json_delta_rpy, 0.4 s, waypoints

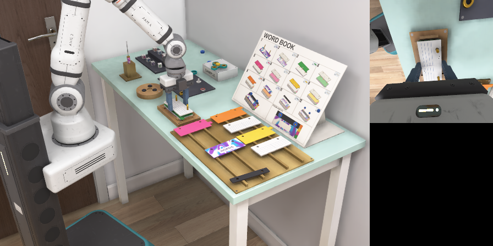R 361 -223 37, 0 0 -100, 96 -29 0, 53. Base. Camera -640 -1230 810, 61 60 -51, 68 -73 -4

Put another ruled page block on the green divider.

{"arm": {"position": {"x": -0.2, "y": 0.2, "z": -7.9}, "grip": 0.61}, "base": {"forward": 0.5, "left": 0.0, "turn_left": 0.1}}
